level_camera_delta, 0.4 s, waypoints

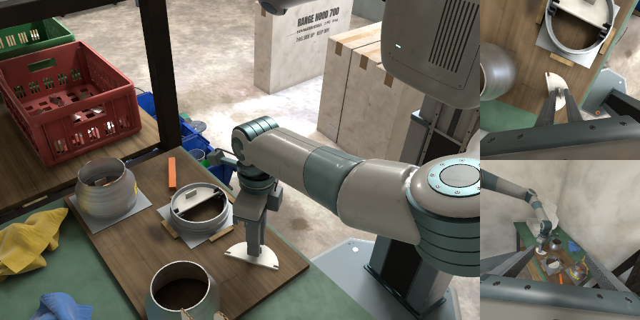R -41 271 946, -11 41 -91, -99 -17 4, 128. L 28 670 558, 1 100 0, 34 0 94, 22. Camera 707, 0 63 78, 100 1 0

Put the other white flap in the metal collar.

R501500499 L499508500500499502500
